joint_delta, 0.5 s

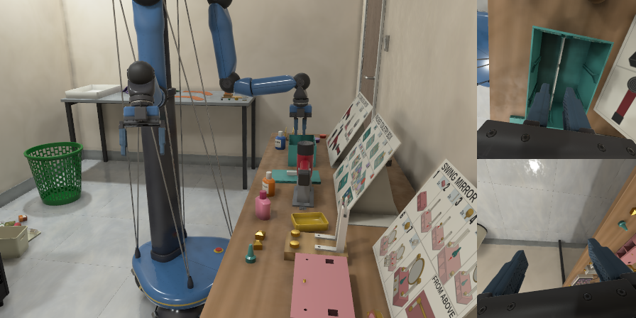R joints 52 -6 123 0 -92 -3, 326 -527 1011, 27 -34 -90, 76 65 -2, 94. L joints 16 0 98 0 -98 -81, 426 316 889, 1 0 -100, 91 42 1, 24. Torso joints 801. Base. Camera 1126 -1280 1336, -51 80 -31, 84 54 -1

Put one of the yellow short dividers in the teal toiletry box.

R499500499500500500500 L660467582492486331500 B500500500
